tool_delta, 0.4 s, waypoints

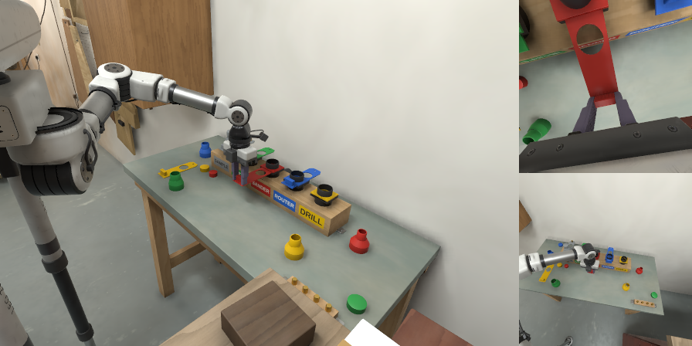R -48 530 897, 0 100 0, 69 0 -73, 33. Base. Camera 640, 2 49 87, 100 -3 0

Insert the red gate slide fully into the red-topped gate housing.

R566500500500500500488 B500500500
